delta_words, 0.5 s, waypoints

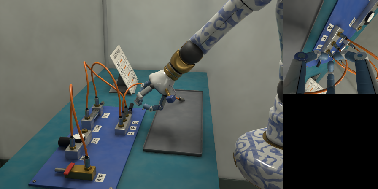R -6 405 1030, -65 75 12, -75 -66 10, 16, tips 0 -16 133, 14 8 133, -13 8 133. Base. Camera 497, 0 34 94, 100 0 0

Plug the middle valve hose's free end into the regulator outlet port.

R right 85 up 18 away 66 tipaway 8 ccw 18 tipright 25 close 1t500500500i500500500m500500500 B500500500
